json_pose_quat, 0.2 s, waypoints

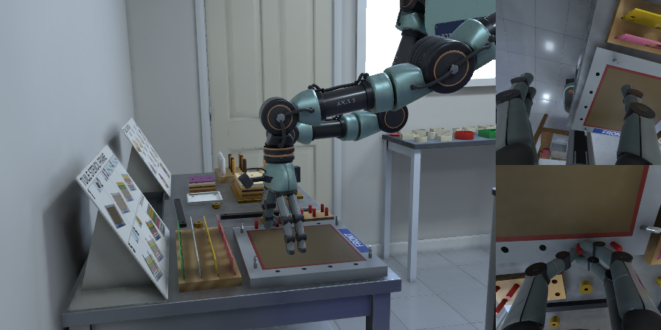R 496 -277 45, 8 3 -100, 99 -15 8, 0, tips 0 -8 144, 12 11 147, -12 2 144. L 620 53 128, 0 0 -100, 0 -100 0, 126, tips 0 75 145, 12 -74 147, -12 -74 147. Base. Camera 956 891 450, -30 -93 -20, -95 32 -3
{"right": {"position": [0.496, -0.277, 0.045], "rotation": [0.017, 0.758, 0.651, 0.040], "gripper": 0.000, "thumb": [0.000, -0.008, 0.144], "index": [0.012, 0.011, 0.147], "middle": [-0.012, 0.002, 0.144]}, "left": {"position": [0.620, 0.053, 0.128], "rotation": [0.001, -1.000, 0.000, 0.001], "gripper": 0.126, "thumb": [0.000, 0.075, 0.145], "index": [0.012, -0.074, 0.147], "middle": [-0.012, -0.074, 0.147]}, "base": [0.000, 0.000, 0.000]}

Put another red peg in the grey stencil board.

{"right": {"position": [0.496, -0.276, 0.043], "thumb": [0.000, -0.002, 0.142], "index": [0.012, 0.001, 0.143], "middle": [-0.012, 0.001, 0.144]}, "left": {"position": [0.619, 0.053, 0.128]}}
